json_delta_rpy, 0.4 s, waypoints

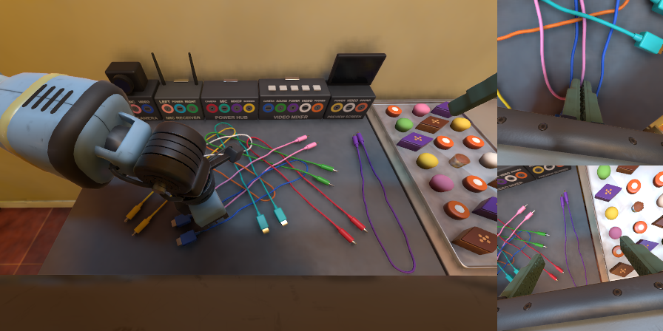R 417 -348 249, 35 1 -94, 1 -100 0, 110. L 361 72 16, 8 -12 -99, -88 -48 -1, 3. Base. Head 0 55. Camera 194 0 426, 57 0 -82, 0 -100 0

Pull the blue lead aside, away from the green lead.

{"right": {"position": {"x": -0.2, "y": 0.0, "z": 0.2}}, "left": {"position": {"x": -21.8, "y": 39.8, "z": 15.5}, "rotation": {"roll": 4.3, "pitch": 4.3, "yaw": 9.0}, "grip": 0.00}, "base": {"forward": -0.2, "left": 0.2, "turn_left": 0.0}, "head": {"pan": 0.0, "tilt": -0.1}}
